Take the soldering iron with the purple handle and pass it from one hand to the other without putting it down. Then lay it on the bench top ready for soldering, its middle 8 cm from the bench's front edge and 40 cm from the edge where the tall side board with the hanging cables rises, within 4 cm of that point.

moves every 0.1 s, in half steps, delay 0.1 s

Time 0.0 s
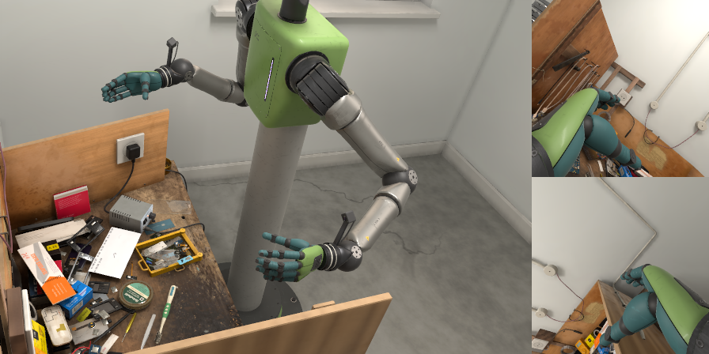C538 R436706586484504401402512517096t515488623i521606624m504606625r487607622l472604602e522745679 L537711460401497516514538592096t515512623i521394624m504394625r487393622l472396602e631716544

hold
Rm500498500
Ri498500500m500481499r500489501l500498501
Ri496500500m500456485r500458494l502476507
Ri495500500m502444462r502436467l506446496
Rm502457456r503448447l507438468
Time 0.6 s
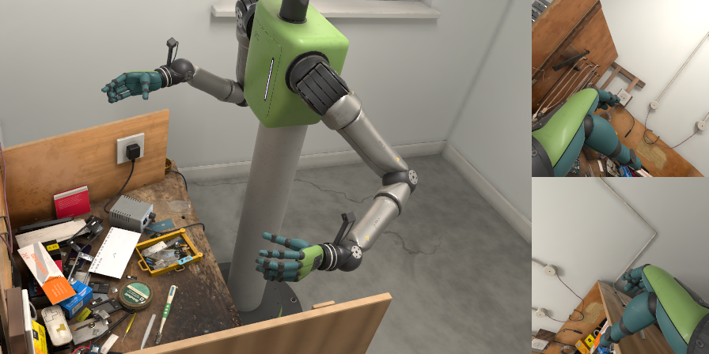C538 R436706586484504401402512517093t515488623i519606624m504585623r487592623l472598605e522745679 L537711460401498516514538592096t515512623i521394624m504394625r487393622l472396602e631716544

Ri498500500m502481468r502476454l504461454
Rm501495486r501496475l502487462
Rm500499494r500500493l500501483
Rm500500495
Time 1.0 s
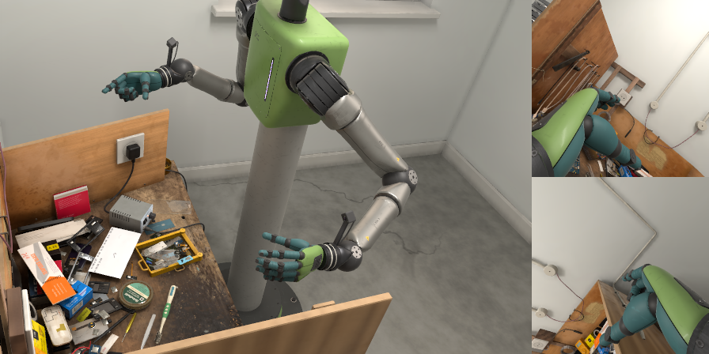C538 R436706586483504401402512517072t515488623i516605624m506543579r490540569l478539563e522745679 L537711460401498516514538592096t515512623i521394624m504394625r487393622l472396602e631716544

Rr500500498l501500498 Lm500502500
Li498500500m500519499r500511501l500502501
Li496500500m500544485r500542494l502524507
Li495500500m502556462r502564467l506554496
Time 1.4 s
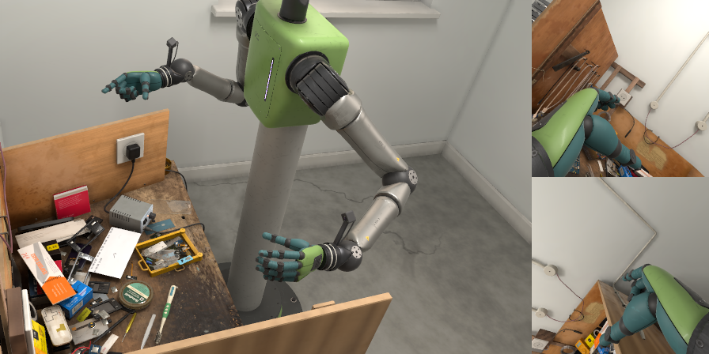C538 R436706586484504401402512517072t515488623i516605624m506544574r490540566l479539560e522745679 L537711460401498516514538592096t515512623i520394624m504405625r487400622l472397603e631716544

Lm502543456r503552448l507562468
Li498500500m502519468r502524454l504539454
Lr501504475l502513462
Lm500501494l500499483
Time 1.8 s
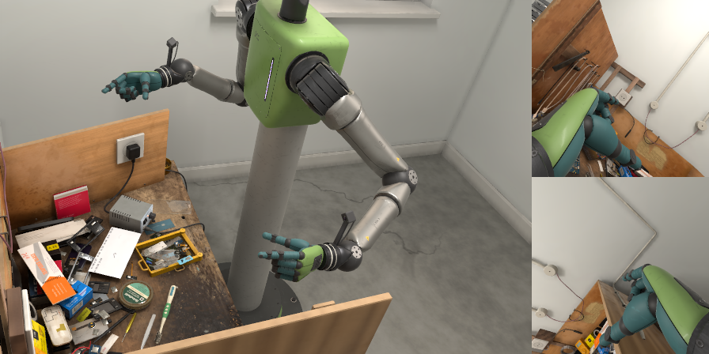C538 R436706586484504401402512517072t515488623i516605624m506544574r490540566l479539560e522745679 L537711460401498516514538592071t515512623i516396624m506456580r490460572l478462570e631716544

Lm500500495r500500498
Rt500506501i499495501 Lr500500498l501500498
R498502500502498502500t500511501i499489501
R496508502506494506500t500512501i500489501
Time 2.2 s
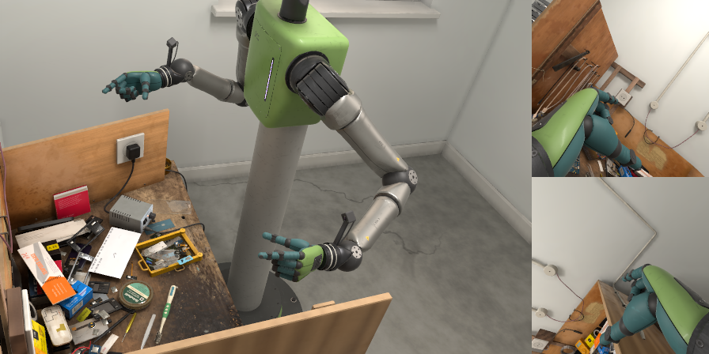C538 R436706586484504401402511517067t515491624i515602625m506544574r490540566l479539560e522745679 L537711460401498516514538592072t515512623i516395624m506456575r490460567l479461560e631716544

R494512504512490512500t500511499i500488496
R494516504516486516500t500510494i500487488
R492520504520484518500t500512487i501486483
R490524504522482520500t500511484i501489487
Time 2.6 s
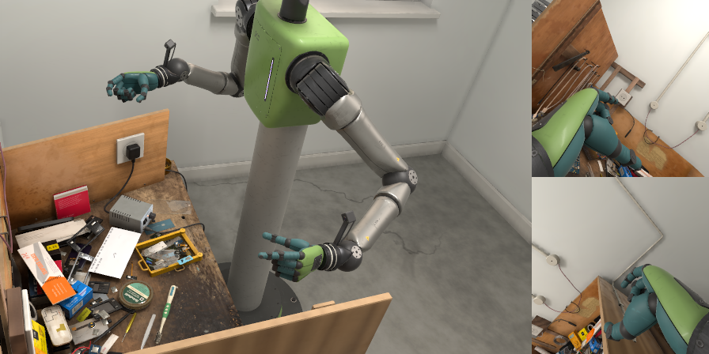C538 R435708586490511401401502510046t515504623i515586621m506544574r490540566l479539560e515742688 L537711460401498516514538592072t515512623i516395624m506456574r490460566l479461560e631716544

R490524504522480522500t501510487i502490493
R490524504524480522500i500497498
R490522504524482522500t500503498i500496500
R490522504522482520500t500505500i500498500
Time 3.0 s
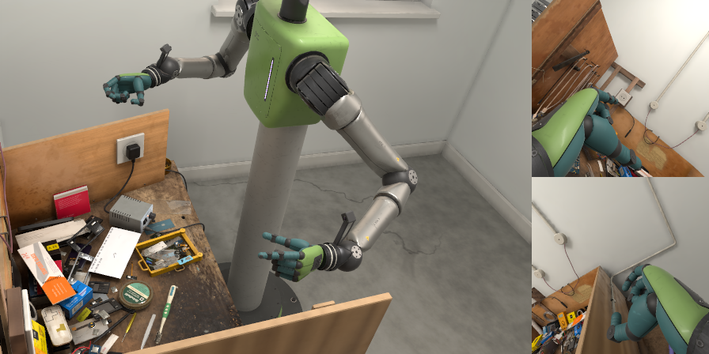C538 R434715587502529404402484493026t516518606i516573607m506544574r490540566l479539560e501732703 L537711460401498516514538592072t515512623i516395624m506456574r490460566l479461560e631716544

R490524504522480520500t500505499i501495498m500500499r500501499l500500499
R490524504524480522500t500502500i500499500m501500500r500501500
R492524504524480522500t500501499i500497499m500500499
R492524502522480522500t501507498i501492498m500500497r500500498l500501498
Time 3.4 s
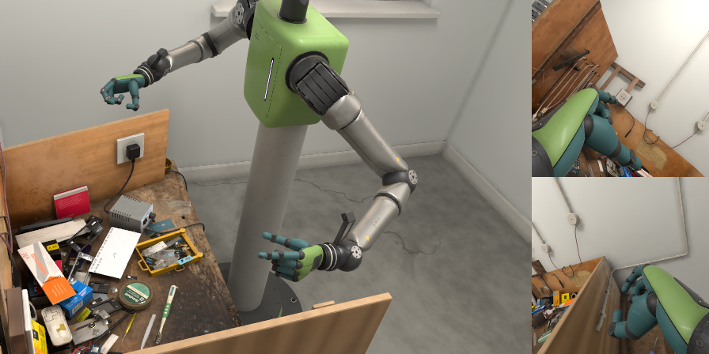C538 R432721588510546412408471475020t516522606i517570607m506544574r490540566l479539559e487719712 L537711460401498516514538592072t515512623i516395624m506456574r490460566l479461560e631716544

R490524502522480522500t501500500i500501500m499500500r500499500l500500501
R492522500524480520500t500499501m500500501r500500501l500500501
R494522500524482520500i499506502r500500501
R496524500522482522500
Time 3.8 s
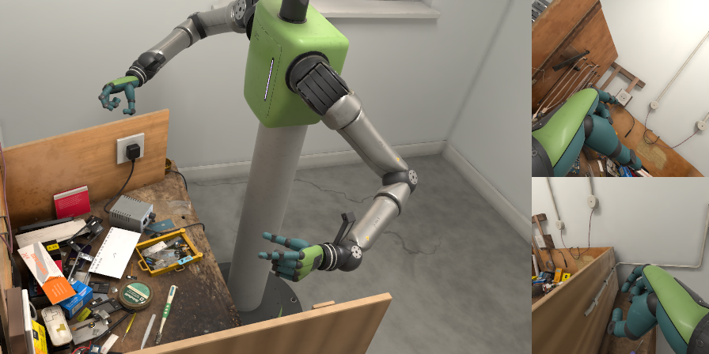C538 R430726589513560421417464459018t517524606i517569607m506544573r490540566l479539559e474705716 L537711460401498516514538592072t515512623i516395624m506456574r490460566l479461560e631716544

R496524498522480522500
R496522496524480522500
R496524496524480522500
R498524498524480520500
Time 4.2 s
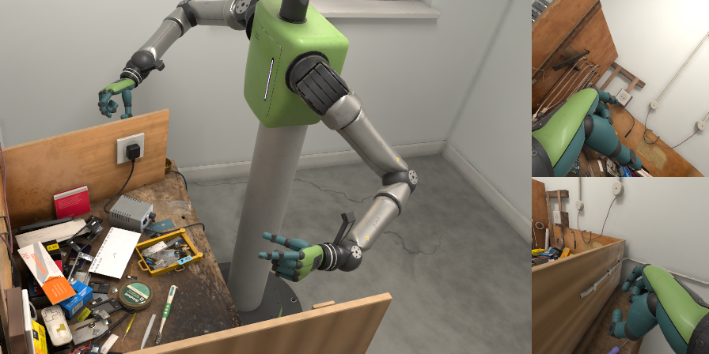C538 R429732589512576436432459439020t516522607i517571608m506544574r490540566l479539560e465694715 L537711460401498516514538592072t515512623i516395624m506456574r490460566l479461560e631716544

R496524498524480520500
R496524498522482522500e468468482
R498524496522482522500e470474480
R498524496524480522500e474480478
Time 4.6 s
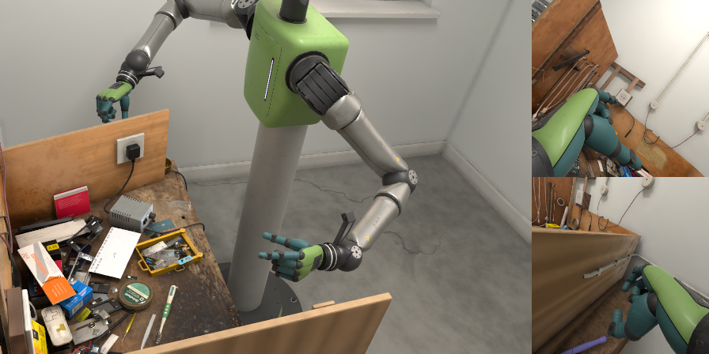C538 R428738589508586450447461425020t516522607i517571608m506544574r490540566l479539560e457687711 L537711460401498516514538592072t515512623i516395624m506456574r490460566l479461560e631716544

R498526496524480520500
R500526494524480520500
R500528494522480522500
R502534492522480522500
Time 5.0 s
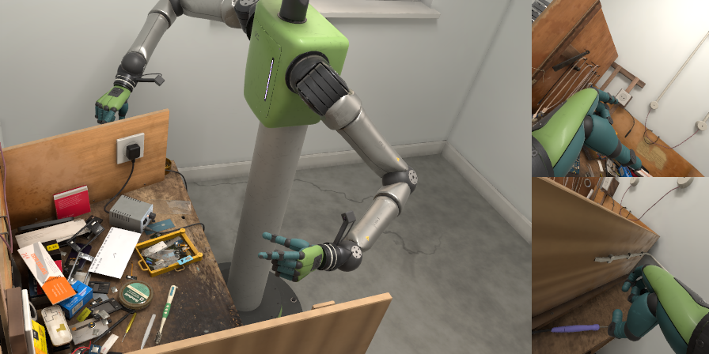C538 R428744589498595468467469411020t516522607i517571608m506544574r490540566l479539560e452683706 L537711460401498516514538592072t515512623i516395624m506456574r490460566l479461560e631716544

R504542488524482522500
R506548482524482522500
R508554480522480522500
R508558478522480520500
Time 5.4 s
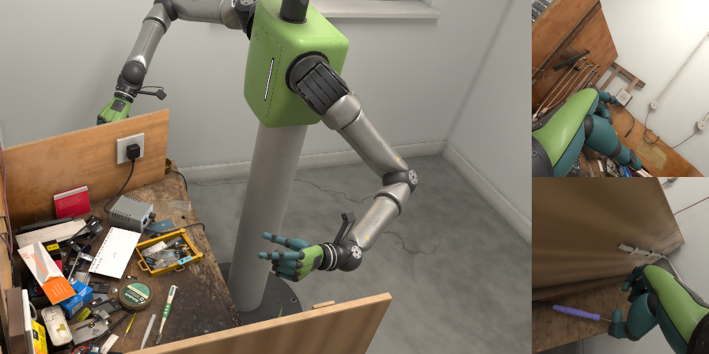C538 R428754586486598484485481403020t516522607i517571608m506544574r490540566l479539560e448686699 L537711460401498516514538592072t515512623i516395624m506456574r490460566l479461560e631716544

R510556478522482520500
R510552480520484520500
R506542484516486516500
R504528490512490510500
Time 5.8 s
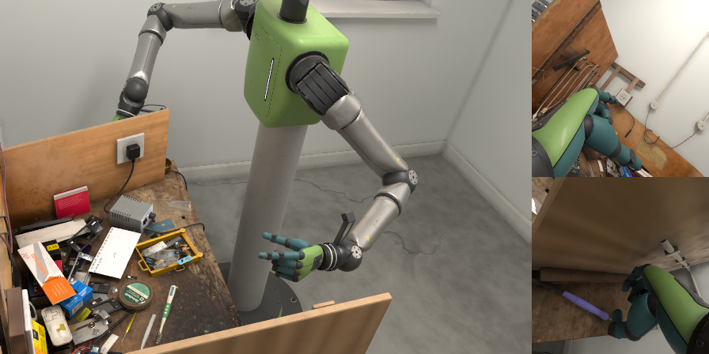C538 R430766582473596496500495400020t516522607i517571608m506544574r490540566l479539560e444691689 L537711460401498516514538592072t515512623i516395624m506456574r490460566l479461560e631716544

R502514494506496506500
R502506498
hold
R500500500500500500500
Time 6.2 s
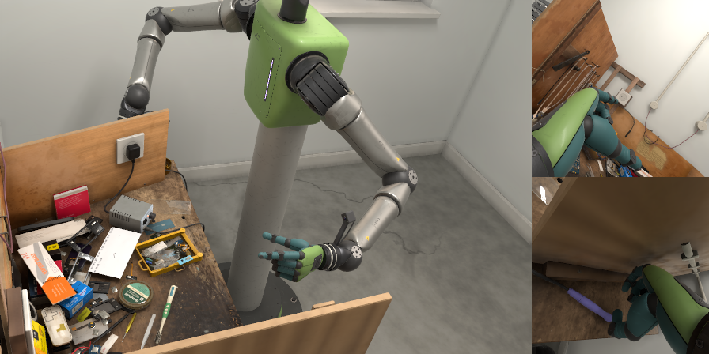C538 R430769581469595499503500400020t516522607i517571608m506544574r490540566l479539560e444693685 L537711460401498516514538592072t515512623i516395624m506456574r490460566l479461560e631716544

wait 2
R498502502
R496506506500500502500
R492518514500500504500e502500506
R488528522500502504500
R486534522500502504500
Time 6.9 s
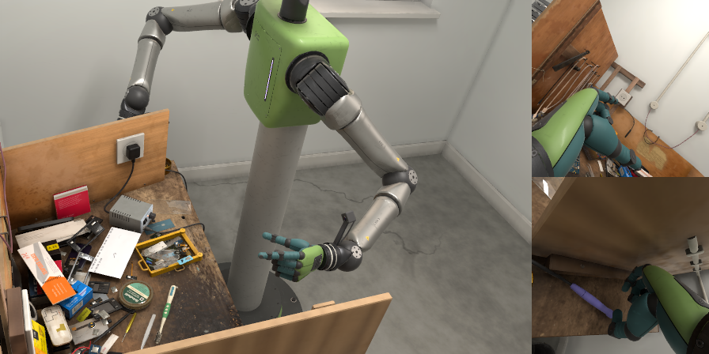C538 R429771583468595499503500400020t516522607i517571608m506544574r490540566l479539560e444693686 L537711460401498516514538592072t515512623i516395624m506456574r490460566l479461560e631716544

R490536516
R496534506500500502500
R500530502t500501500i500499500
R500524500t501505500i501495500
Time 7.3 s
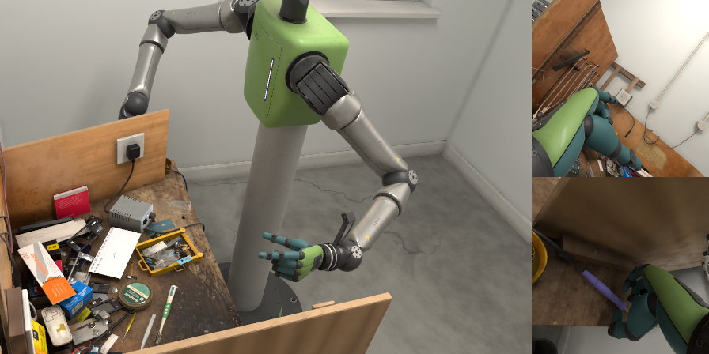C538 R427779586466594499502500400020t516522607i517571608m506544574r490540566l479539560e446697687 L537711460401498516514538592072t515512623i516395624m506456574r490460566l479461560e631716544

R500518500
R500510498i501495500
Ri500495500
R500504502t500501500
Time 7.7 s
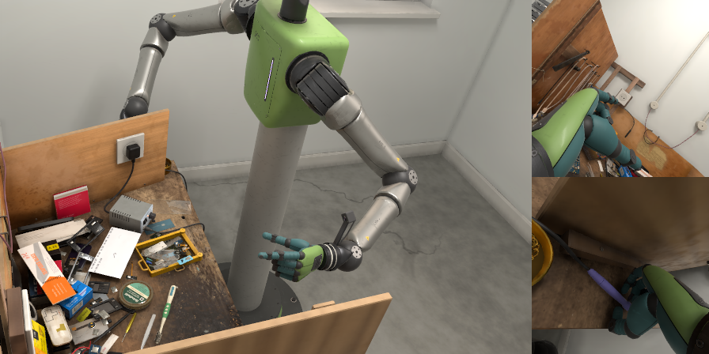C538 R427782586466594499502500400014t517527607i518567607m506544574r490540566l479539560e447699686 L537711460401498516514538592072t515512623i516395624m506456574r490460566l479461560e631716544

Rt500502500i500496501
Rt500503500i500496501
Rt500504500i500496501
Rt500504500i500495500
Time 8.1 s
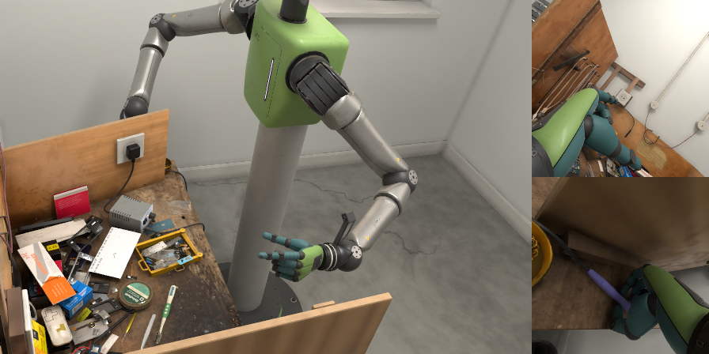C538 R427782586466594499503499400009t517529607i518563608m506544574r490540566l479539560e447699686 L537711460401498516514538592072t515512623i516395624m506456574r490460566l479461560e631716544

Rt500504500i500495500
Ri500495500
Rt500503500i500495501
Rt500500499i500499499
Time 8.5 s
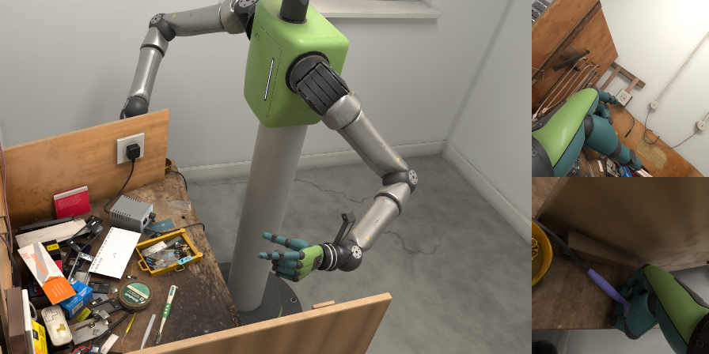C538 R427782586466594499503499400003t517533607i518558608m506544574r490540566l479539560e447699686 L537711460401498516514538592072t515512623i516395624m506456574r490460566l479461560e631716544

Rt501503498i501497498m500500498r500500498l500500498
Rt501506496i501494496m500500497r500500497l501500497
Rm500500497
Rt501507497i501493497m500500497r500500497l501501497
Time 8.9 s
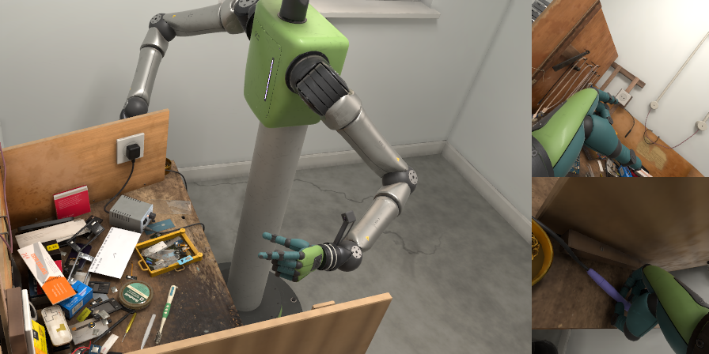C538 R427782586466594499502500400001t517534606i519557607m506544572r490540564l479539558e447699686 L537711460401498516514538592072t515512623i516395624m506456574r490460566l479461560e631716544

Rm500500497r500500497
R502500502m500500497l500500498 L498500502t500494501i499505501
R502498504i501493497m500500497r500500497l500500498 L494498506496502500500t500489501i499511501
R506486504t501505498i501494498m500500497l500500498 L486494514490506502500t500488501i500511501
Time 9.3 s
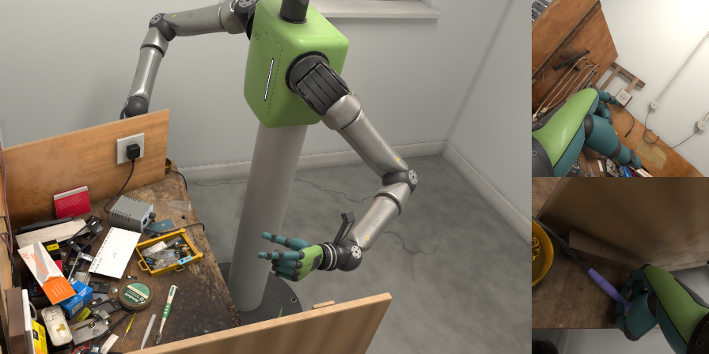C538 R427782586466594499502500400001t518535606i519557607m506544568r490540561l479540555e447699686 L537711460401498516514538591067t515509624i515398625m506456574r490460566l479461560e631716544

R512470506498500500500t501503499i501496499m500500497r500501497l500501498 L476490526484508504500t500489499i500512496
R516452508492498498500t500502499i500497499m500500497l500501498 L464486538478512506500t500490494i500513488
R516440514484496496500m500501498 L456482548472516508500t500488487i501514483
R516430516476496494500m500501500r499502500 L452480552468518508500t500489484i501511487
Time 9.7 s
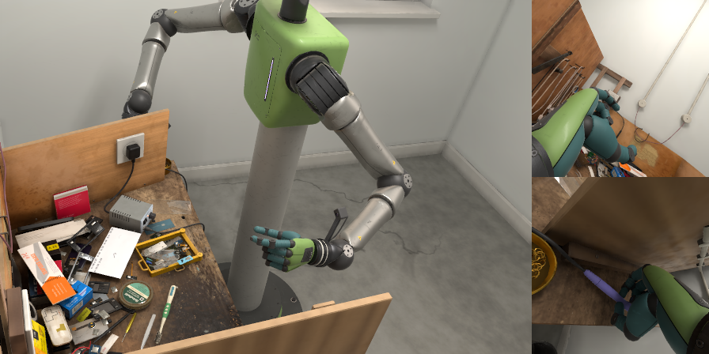C538 R429776587466594497503497400001t518534606i519557608m506544565r490541558l479541553e447696690 L532709465403497522518548586046t515496623i515414621m506456574r490460566l479461560e628719544

R518428520470496490500i501496498 L452478554468518508500t501490487i501505493
R516426522466494490500 L450478552468518508500t500495493i500503498e470526484
R514426520464494490500t500503498i501495497r500501499 L450478552468518508500t500497498i500503500e468526482
R516426520464494490500t500504498i501494497m500500499l500501500 L450478552468516508500t500498500i500501500
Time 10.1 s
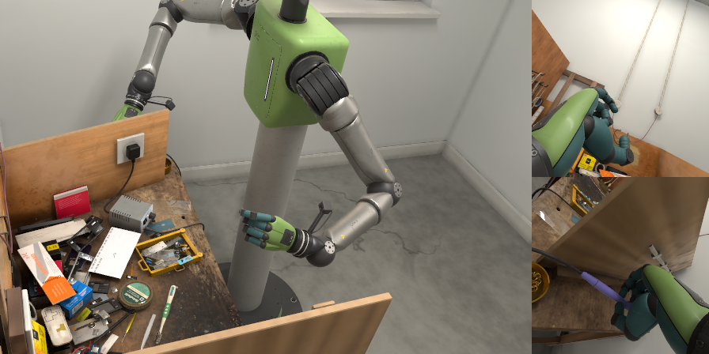C538 R433760591472593476506476403002t518534606i519557608m506545565r490542558l478541552e451688703 L521704477407498536525568569027t516483607i516424608m506456574r490460566l479461560e622725541

R516426522464494490500t500505498l500501499 L450480554468516508500t501495499i501504499m500500499r500499499l500500499
R516424520464492490500t501506497i502493496m500500498r500500499 L450478554468518508500t500498500i500501500m501500500r500499500
R520422516466490490500 L450478554468518508500t500497499i500504499m500500499r500500499
R522416512468490490500i501493496r500500499 L450478554468518508500t500501500i500499500m500500501r500500501
